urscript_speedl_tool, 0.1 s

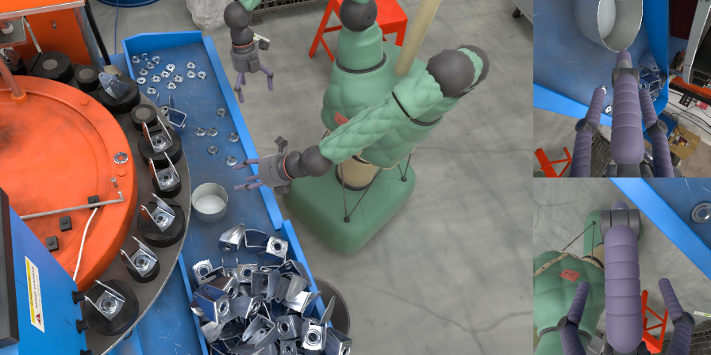R 25 1096 976, 20 94 -27, -98 21 -1, 102. L 1 1092 665, -72 67 19, -68 -65 -33, 50. Camera 1940, 5 85 52, 100 -6 0

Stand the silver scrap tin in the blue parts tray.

speedl(in_tool([0.000, -0.004, -0.001, 0.00, 0.00, 0.00]), a=5) # right
rq_move(1) # right
speedl(in_tool([-0.012, 0.007, -0.091, 0.00, 0.00, 0.00]), a=5) # left
rq_move(55) # left
